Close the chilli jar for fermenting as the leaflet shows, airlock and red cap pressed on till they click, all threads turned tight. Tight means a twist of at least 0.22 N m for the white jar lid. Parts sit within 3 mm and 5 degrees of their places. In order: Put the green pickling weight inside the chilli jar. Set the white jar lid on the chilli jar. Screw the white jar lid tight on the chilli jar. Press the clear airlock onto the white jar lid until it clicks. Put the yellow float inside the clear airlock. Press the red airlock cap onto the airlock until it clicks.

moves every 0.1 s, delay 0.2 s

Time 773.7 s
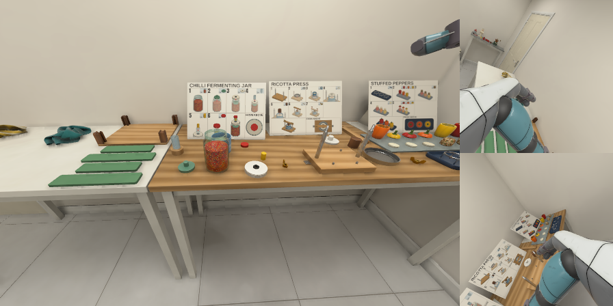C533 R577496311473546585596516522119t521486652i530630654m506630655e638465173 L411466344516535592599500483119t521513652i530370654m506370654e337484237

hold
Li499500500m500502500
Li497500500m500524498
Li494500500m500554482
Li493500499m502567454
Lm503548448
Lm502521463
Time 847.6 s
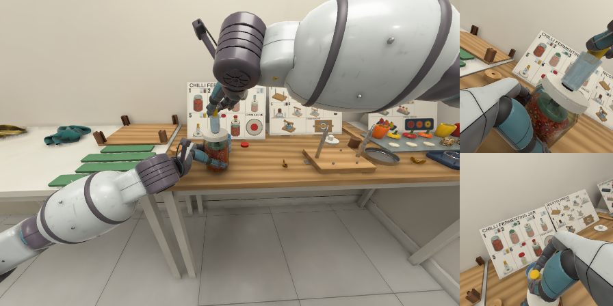C533 R487533374444571542563503578006t522539653i524576654m509556578e608504292 L484580375577547544550500413089t522500655i529391655m506390655e357594284

hold
Rt501508498i501493498
Rt500503499i500498499
Rt500499500i500501500
hold
Rt500499500
Rt500499500i500501500
Rt500497500i499503500
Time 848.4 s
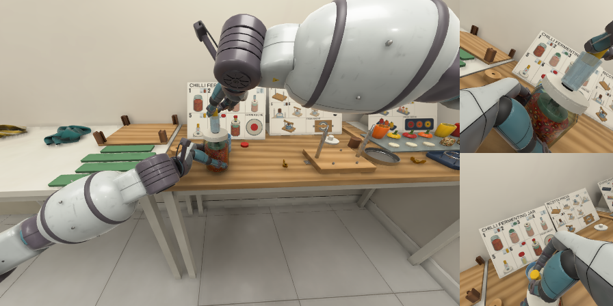C533 R487533374443571542563504578009t521538653i524578655m509556578e608505292 L484580375577547544550500413089t522500655i529391655m506390655e357594284

Rt500494500i499506500m500499503
Rt500495500m500499505
Rm500500507
Rm500500508
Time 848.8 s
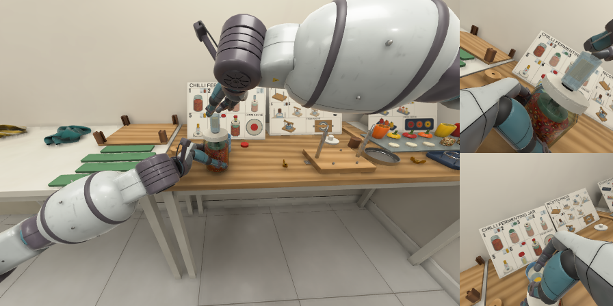C533 R487533374443571542563504578015t521533653i523582655m509555580e608505292 L484580375577547544550500413089t522500655i529391655m506390655e357594284

Rm500497506
Rm500498505
Rm500500503
Rm500501502
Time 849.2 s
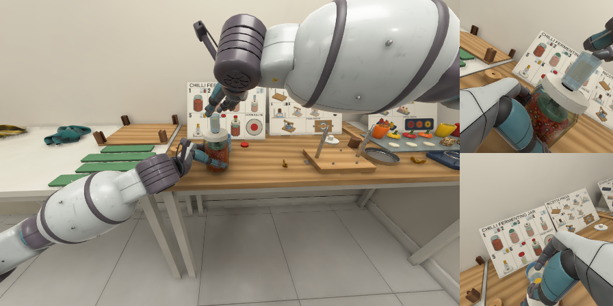C533 R487533374443571542563504578016t521532653i523584655m509553589e608505292 L484580375577547544550500413089t522500655i529391655m506390655e357594284

R500499500t500498500i499503500m500501502
R500493500t500494500i499506500m500501502 Lt500469501i500523499
R500487498t500491500i499509500
R501483489
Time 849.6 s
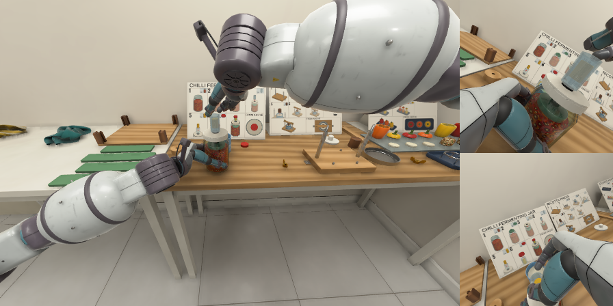C533 R487533374443571542563504578018t521531653i522585655m509553592e608505292 L484580375577547544550500413089t522500655i529391655m506390655e357594284

R501481482e504485492
R501484482i500501500
R501488487
R500496493
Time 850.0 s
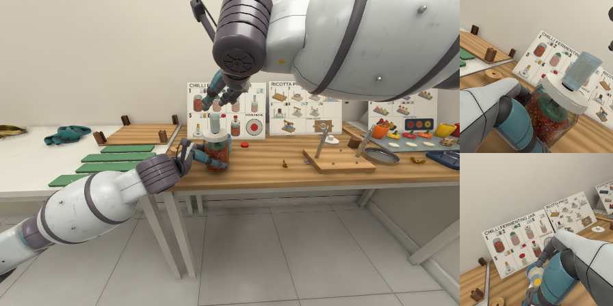C533 R488525369443571542563504578031t521523653i522593655m509554593e609501290 L484581375577547544550500413089t521500655i530391655m506390655e357594284

hold
hold
hold
Rt501500500i500501500
Rt519509501i500513500m499501507
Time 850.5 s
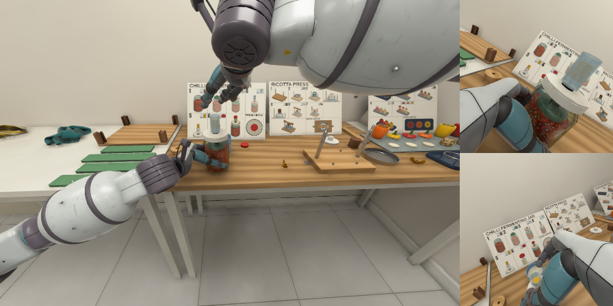C533 R488524366443571542563504578031t521523653i522593655m509554593e610499289 L484581375577547544550500413089t521500655i530391655m506390655e357594284

Rt550532492i503540494m498513538
Rt564558474i506562482m496566561
Rt547576453i514566468m498619535
Rt504578444i511541475m500619493 Lt501470501i499523499
Rt483553460i509518485m501572470
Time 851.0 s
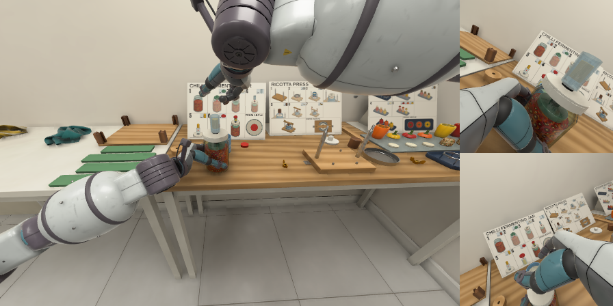C533 R488524366443571542563504578030t570550647i524632650m507569634e610499289 L484581375577547544550500413089t521500655i530391655m506390655e357594284

Rt485522484i504506493m501514490
R500500500t492503501i503498501m500490508
Rt496490513i503485513m500437527
Rt487482520i503476520m501384497
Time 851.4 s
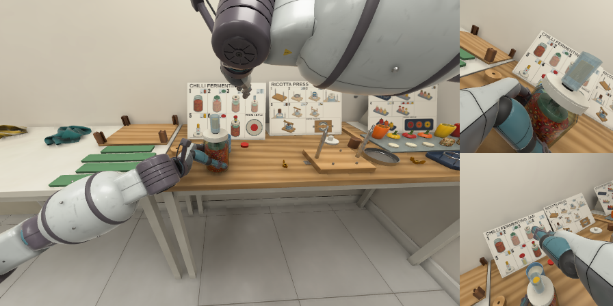C533 R488524366443571542563504578033t577626592i537674624m506685630e610499289 L484581375577547544550500413089t521500655i530391655m506390655e357594284

Rt477476520i503472519m501385447
Rt475480512m501431429
Rt481488505i500489506
Rt492497499i499492504
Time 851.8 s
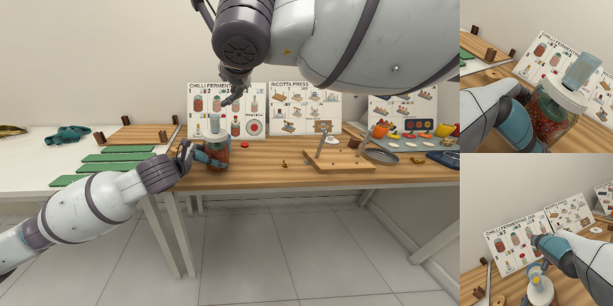C533 R488524366443571542563504578000t563609612i540651642m507567633e610499289 L484581375577547544550500413089t521500655i530391655m506390655e357594284

Rt497497501m500500492
R500500500499500499500m500501494
R496499498497500496500
R492498495494500493500
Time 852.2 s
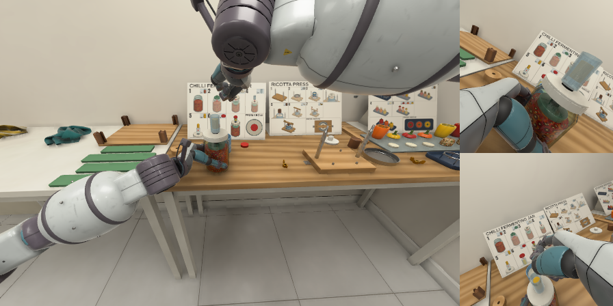C533 R488524366443571542563504578000t545599615i540637649m508549584e610499289 L484581375577547544550500413089t521500655i530391655m506390655e357594284

R490498495491500490500t500499500 Lt502469501
R490499495489499488500
R490500495489499487500
R489501495490500486500
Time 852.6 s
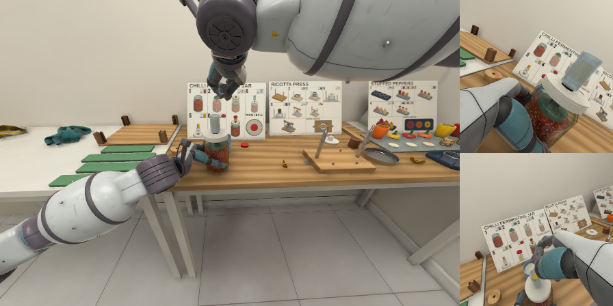C532 R485523365451579536563505578000t544596617i540636649m508550580e604494290 L484581375577547544550500413089t522500655i530391655m506390655e357594284

R490501496489500486500
R491501496488499487500
R492502497488499489500
R493503498487499490500
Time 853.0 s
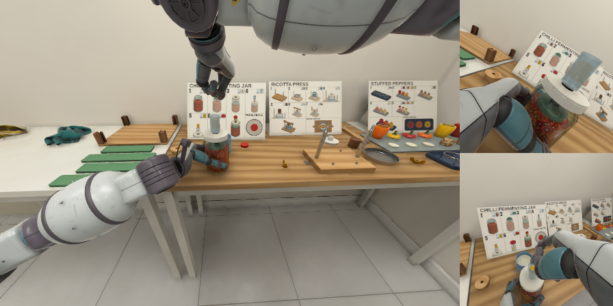C532 R482524362467592521563505577000t544596617i540636649m508550580e591486293 L484581375577547544550500413089t522500655i530391655m506390655e357594284

R494504498487499490500
R494504498487498490500
R495504498489498492500
R496503499491498494500
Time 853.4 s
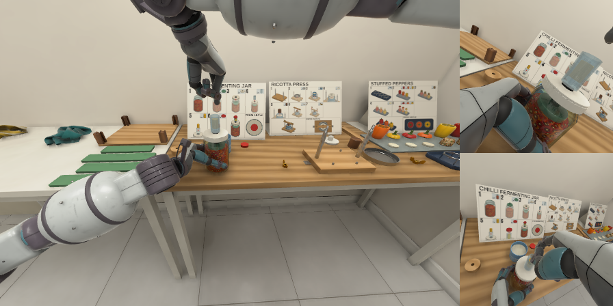C533 R479526359482598502563510577000t544596617i540636649m508550580e579482296 L484581375577547544550500413089t522500655i530391655m506390655e357594284

R499502499495499496500
hold
hold
hold
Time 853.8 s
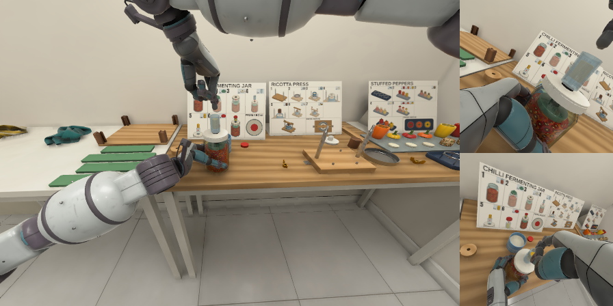C533 R478528358492599488562514577000t544596617i540636649m508550580e571482298 L484581375577547544550500413089t522500655i530391655m506390655e357594284

R499505499
R499510498e501501500
R499511499
R500510499
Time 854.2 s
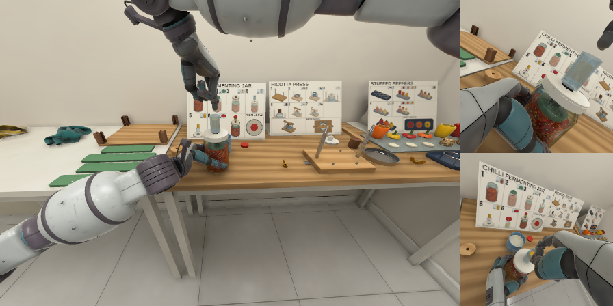C533 R478528358492599488562514577000t544596617i540636649m508550580e571482298 L484581375577547544550500413089t522500655i530391655m506390655e357594284

R500509499
R500507500
R500506501
R500506500
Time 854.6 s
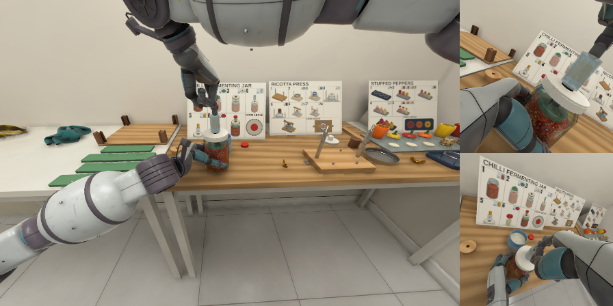C533 R478532357492599488562514577000t544596617i540636649m508550580e571483299 L484580375577547544550500413089t522500655i530391655m506390655e357594284

hold
hold
hold
R500501501
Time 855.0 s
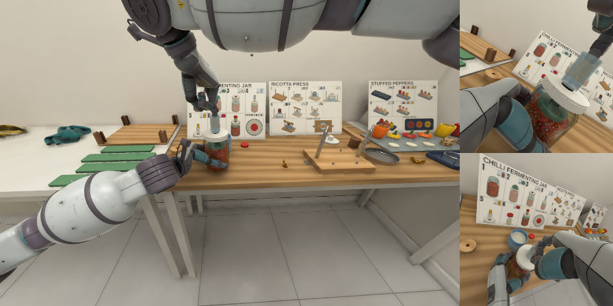C533 R478534357492599488562514577000t544596617i540637649m508550580e572484299 L484581375577547544550500413089t522500655i530391655m506390655e357594284

Ri500499501
R500501500
hold
hold
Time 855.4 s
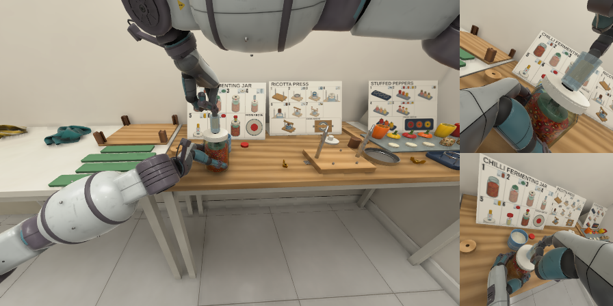C533 R478534357492599489562514577000t544596617i540636649m508550580e572484299 L484581375577547544550500413089t522500655i530391655m506390655e357594284

hold
R500501501
R500501502
R500501502
